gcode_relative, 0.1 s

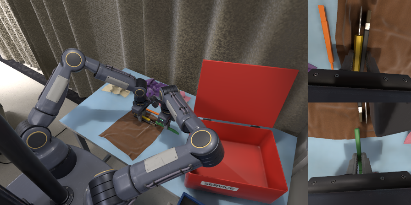R 485 -176 77, 0 0 -100, 100 1 0, 9. L 503 -8 19, 0 0 -100, -100 -1 0, 28. Base. Camera -55 -451 868, 58 38 -72, 55 -84 0

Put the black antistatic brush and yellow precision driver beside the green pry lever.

T1 G91 G1 X0.0 Y0.0 Z0.0 A0.0 B0.0 C0.0 S7.0
T2 G91 G1 X0.4 Y-0.1 Z0.0 A0.0 B0.0 C0.0 S25.1
